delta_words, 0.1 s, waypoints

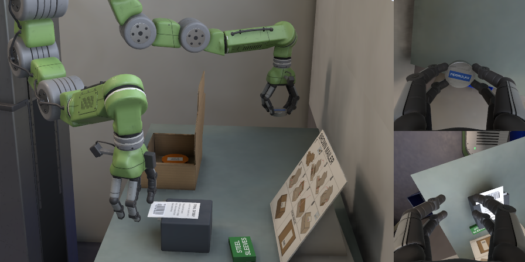R -127 604 1154, 4 99 12, 33 -13 93, 51, tips 18 -34 147, 18 34 146, -18 34 146, -18 -33 146. L 281 654 1952, -1 100 0, -97 -1 -23, 43, tips 19 31 146, 18 -28 146, -18 -28 146, -18 31 146. Base. Camera 1519, 0 35 94, 100 0 0

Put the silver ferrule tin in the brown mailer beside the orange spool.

R left 4 near 2 tipaway 0 open 1t500499500i500500500m500500500r500500500 L left 4 up 4 near 2 tipaway 0 close 15t500491498i500516496m500516496r500482496 B475442582
